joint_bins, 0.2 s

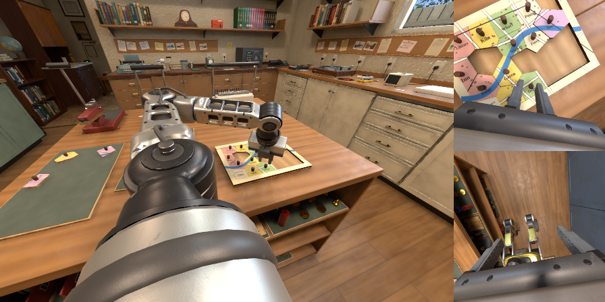R joints 152 40 -108 107 -40 100 -116, 306 -153 331, 0 0 -100, 0 -100 0, 110. L joints 91 99 -94 127 67 -82 -102, 338 461 59, 25 28 -93, 75 -66 0, 24. Torso joints 294. Base. Head 72 35. Camera 67 84 404, 25 78 -57, 95 -31 0

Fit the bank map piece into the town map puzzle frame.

128 128 128 128 128 128 128 255 145 143 123 127 134 119 119 57 128 128 128 128 128 128
